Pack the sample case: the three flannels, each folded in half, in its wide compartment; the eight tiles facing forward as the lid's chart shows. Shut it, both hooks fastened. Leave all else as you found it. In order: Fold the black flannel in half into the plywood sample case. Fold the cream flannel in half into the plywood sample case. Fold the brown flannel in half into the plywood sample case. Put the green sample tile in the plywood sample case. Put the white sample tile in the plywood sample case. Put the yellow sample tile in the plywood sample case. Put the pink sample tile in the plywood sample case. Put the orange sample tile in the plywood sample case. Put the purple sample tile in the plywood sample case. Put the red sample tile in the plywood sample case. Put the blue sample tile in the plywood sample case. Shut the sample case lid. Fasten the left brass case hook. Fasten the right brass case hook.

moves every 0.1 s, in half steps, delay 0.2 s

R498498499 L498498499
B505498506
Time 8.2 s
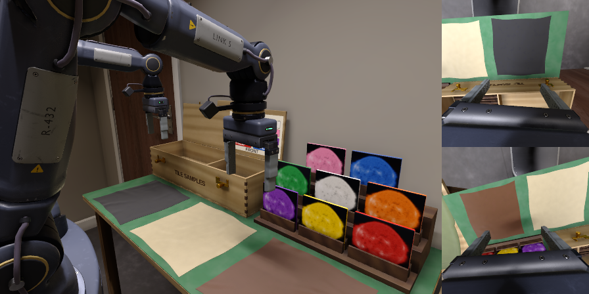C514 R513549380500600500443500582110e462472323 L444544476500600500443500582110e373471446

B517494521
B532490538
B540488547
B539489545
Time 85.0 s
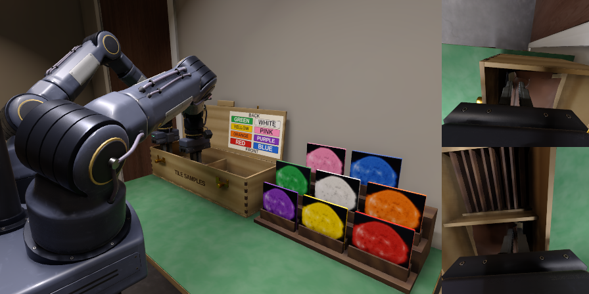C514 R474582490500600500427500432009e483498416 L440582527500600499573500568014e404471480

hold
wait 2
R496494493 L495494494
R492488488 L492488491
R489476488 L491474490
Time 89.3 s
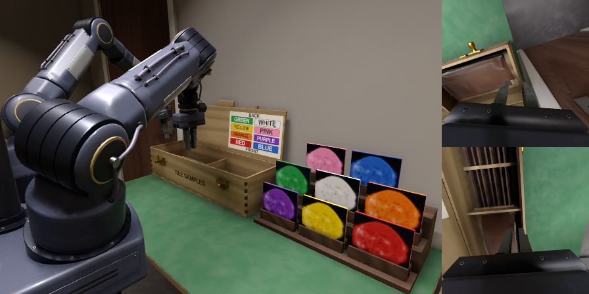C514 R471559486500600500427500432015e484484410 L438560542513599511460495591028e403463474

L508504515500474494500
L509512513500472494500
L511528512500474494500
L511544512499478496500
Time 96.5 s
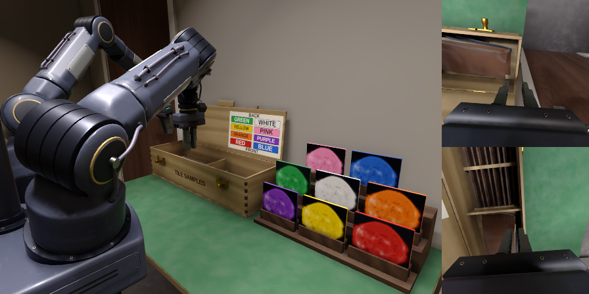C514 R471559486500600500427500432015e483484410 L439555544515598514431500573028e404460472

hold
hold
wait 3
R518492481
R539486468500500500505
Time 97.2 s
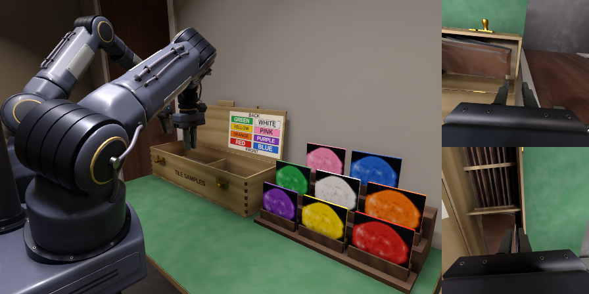C514 R471559486500600500427500432015e484484410 L439555544515598514431500573028e404460472

R564480451
R574480439500500500508
R585478433
R585480433500500500510
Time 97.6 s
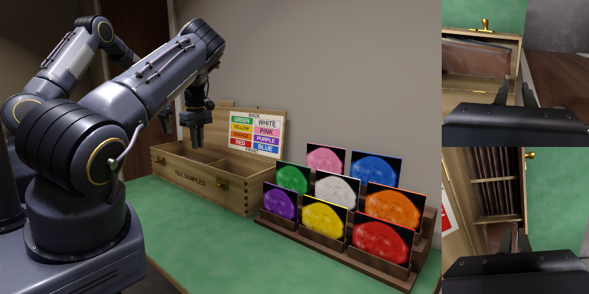C514 R482556478500600500427500432015e492478402 L439555544515598514431500573028e404460472

R582484435
R583486434e548486439
R585488433
R583490434
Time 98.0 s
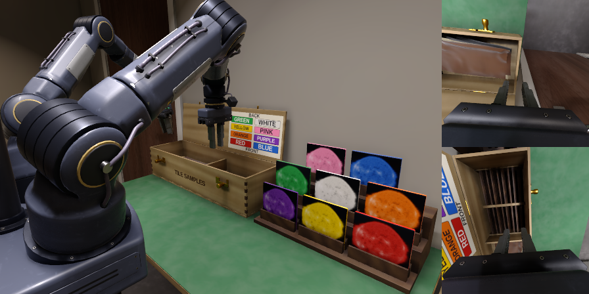C514 R497553466500600500427500432025e499474392 L439555544515598514431500573028e404460472

R585494433
R582496435
R585498433
R585500433
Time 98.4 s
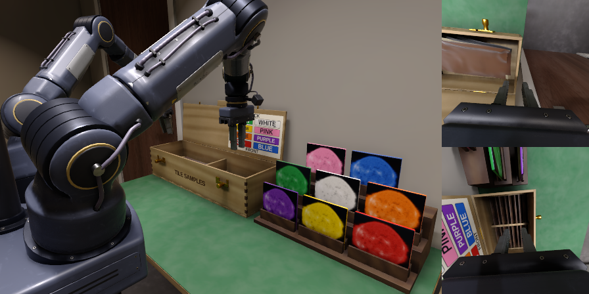C514 R514552453500600500427500432025e507471380 L439555544515598514431500573028e404460472

R585502433
R583502437
R583504437e525514456
R582506435
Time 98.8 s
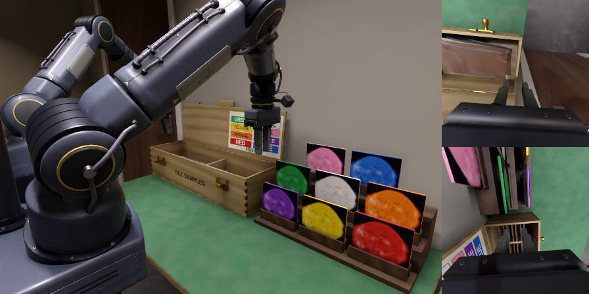C514 R531552440500600500427500432025e512470368 L439555544515598514431500573028e404460472

R565506447
R545504463
R522502480
L499498499
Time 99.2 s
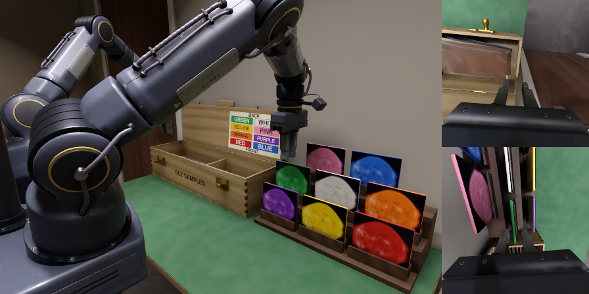C514 R546553429500600500427500432025e516472360 L439555544515598514431500573028e404461472

hold
hold
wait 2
R497498503
hold
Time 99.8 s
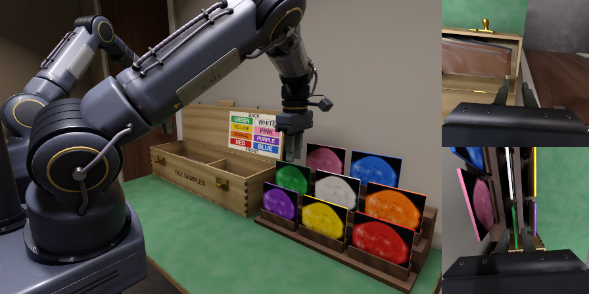C514 R548554427500600500427500432025e517472359 L439555544515598514431500573028e404460472

hold
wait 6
R497506497
R497512497
R499520496
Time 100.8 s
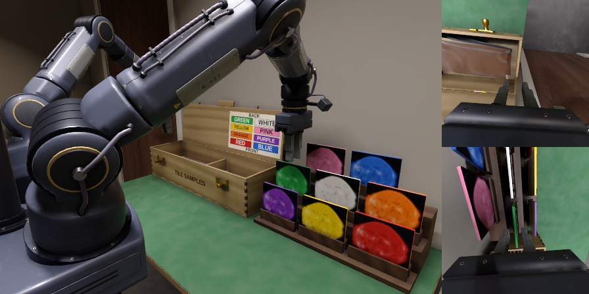C514 R548554428500600500427500432025e517472359 L439555544515598514431500573028e404460472

R499522499
R499524499
R497524497
R499520496
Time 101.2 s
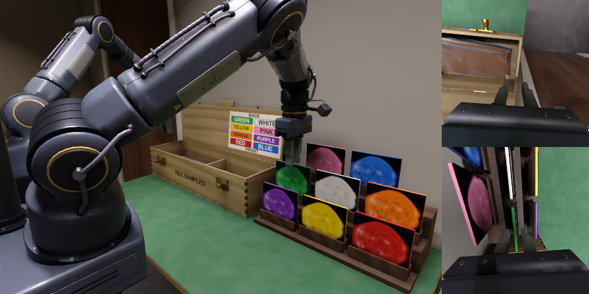C514 R548557428500600500427500432025e517474359 L439555544515598514431500573028e404460472

R500514497
hold
hold
R499498499
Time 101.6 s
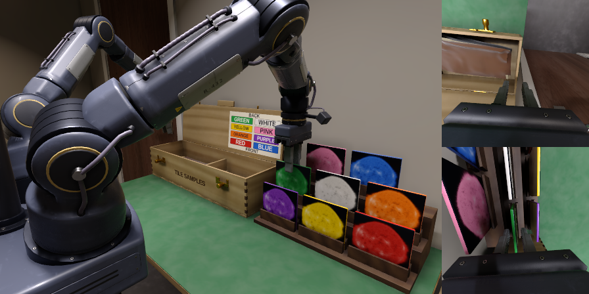C514 R548562428500600500427500432025e518475360 L439555544515598514431500573028e404460472

hold
R499498499500500500493
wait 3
R499500499500500500493
hold
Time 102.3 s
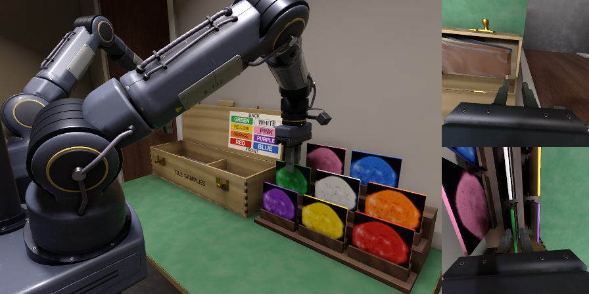C514 R548562428500600500427500432018e518475360 L439555544515598514431500573028e404460472

R499498499500500500497
hold
R497498497500500500497
hold
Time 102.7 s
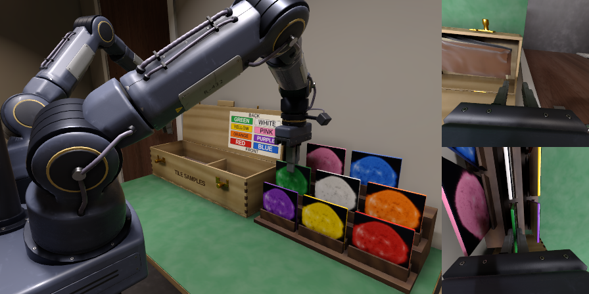C514 R548562428500600500427500432007e518476360 L439555544515598514431500573028e404460472

hold
hold
R500486497
R500474497
R499460499
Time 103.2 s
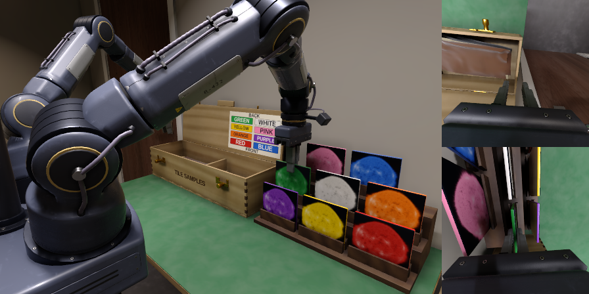C514 R548562428500600500427500432007e518475360 L439555544515598514431500573028e404460472

R497452500
R496442504
R488440511501500499500
R473438527
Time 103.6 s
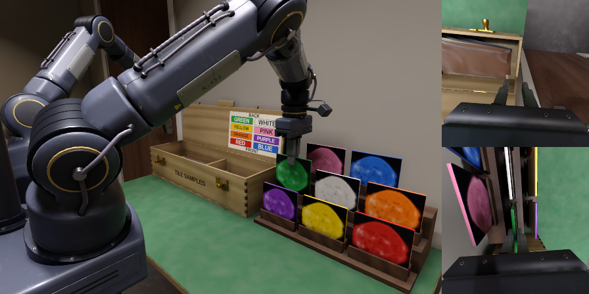C514 R548555427500600500427500432007e517473359 L439555544515598514431500573028e404460472

R459440542501500499500
R449458551503500497500
R446478556
R442490565504500496500e489506545
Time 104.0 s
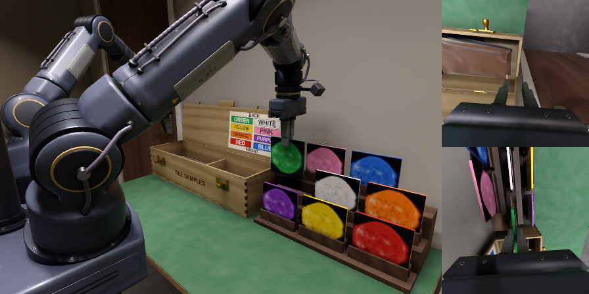C514 R543543433501600500427501432007e513468361 L439555544515598514431500573028e404460472

R441496572504500496500e489512550
R437500577504500496500
R434500583506500495500
R436498584506500495500
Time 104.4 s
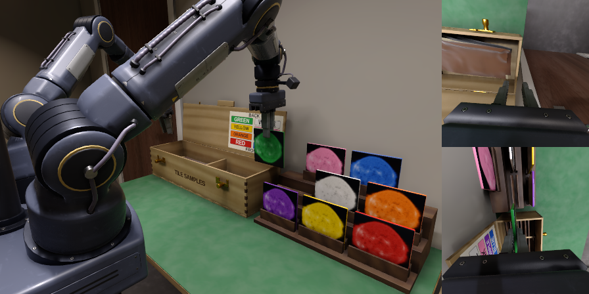C514 R532541446503600503427504432007e510468369 L439555544515598514431500573028e404461472

R439498581504500496500
R445500576504500496500
R451504568
R454512568503500497500
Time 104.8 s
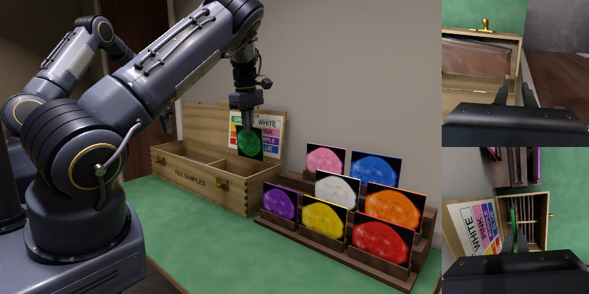C514 R519541463506600506427509432007e504471383 L439555544515598514431500573028e404460472

R456520571503500497500
R465530560
R475536547
R487540525501500499500
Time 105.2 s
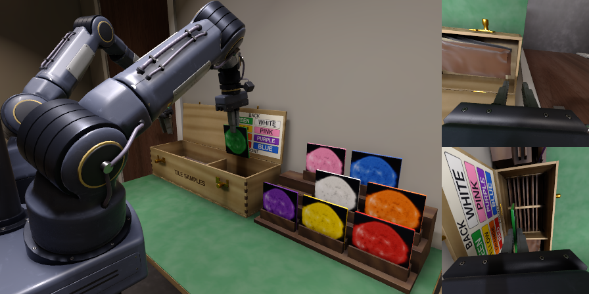C514 R510544478508599507427511432007e497476396 L439555544515598514431500573028e404460472

R498540507
R501548499
R502552496e514530506
R500544497e512526505
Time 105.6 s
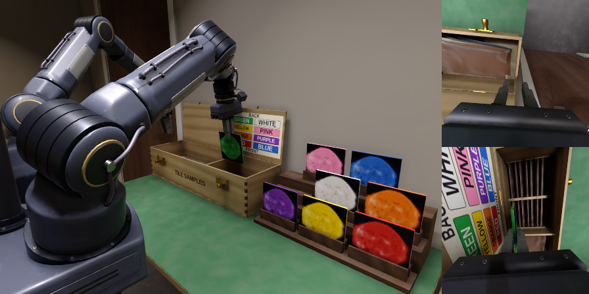C514 R507552485509599508427512432007e494482403 L439555544515598514431500573028e404460472

R500532497
R500514497
hold
hold
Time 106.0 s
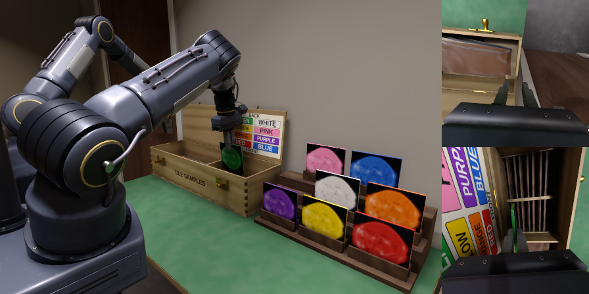C514 R507562485509599508427512432007e497487403 L439555544515598514431500573028e404460472

hold
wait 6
R502498496
hold
hold
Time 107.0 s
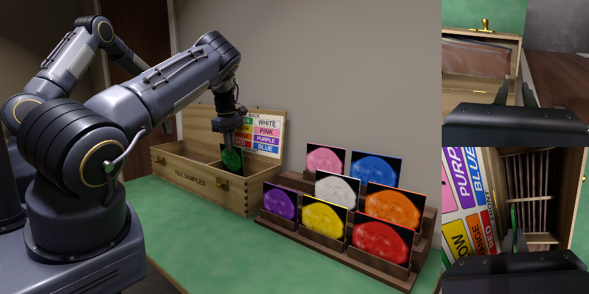C514 R507562485509599508427512432007e497487403 L439555544515598514431500573028e404460472

hold
R499500496
R499504496
R500508497
R500510497
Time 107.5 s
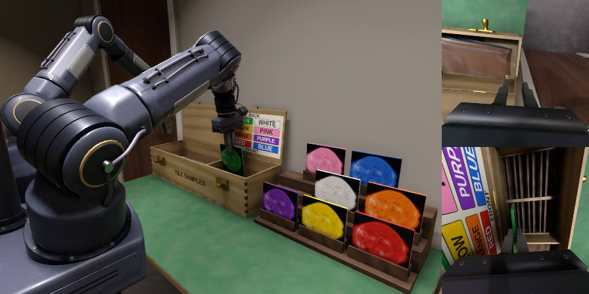C514 R507562485509599508427512432007e497487403 L439555544515598514431500573028e404460472

R500510497
R500510497
R500510497
R500510497
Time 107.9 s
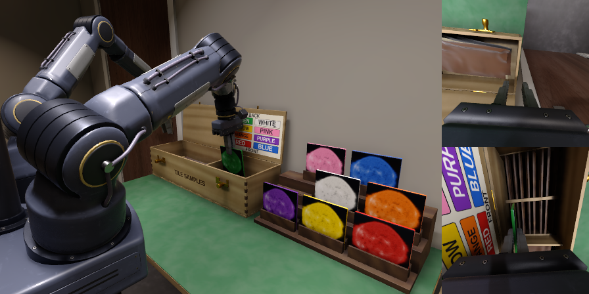C514 R507565485509599508427512432007e497488404 L439555544515598514431500573028e404460472

R500508497
R500508497
R500510497
R500510497
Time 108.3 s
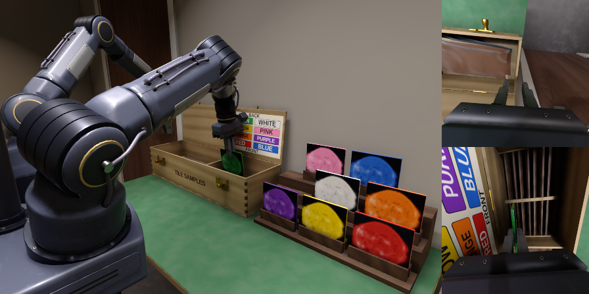C514 R507567485509599508427512432007e497489404 L439555544515598514431500573028e404460472

R500508497
R500506497
hold
hold
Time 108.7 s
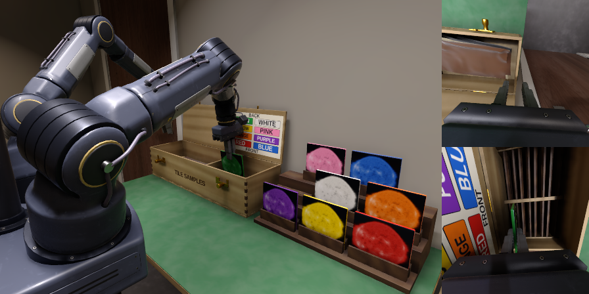C514 R507569485509599508427512432007e497490404 L439555544515598514431500573028e404460472

R500498497
hold
hold
R500498497500500500518
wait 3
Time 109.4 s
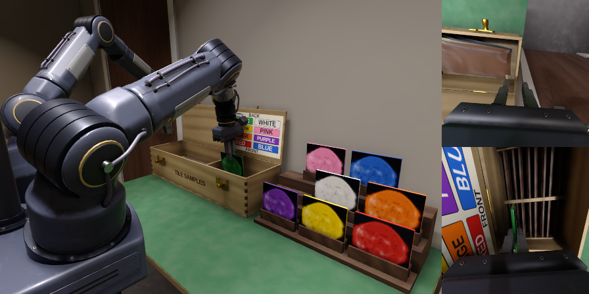C514 R507570485509599508427512432007e497491405 L439555544515598514431500573028e404460472

hold
hold
hold
hold
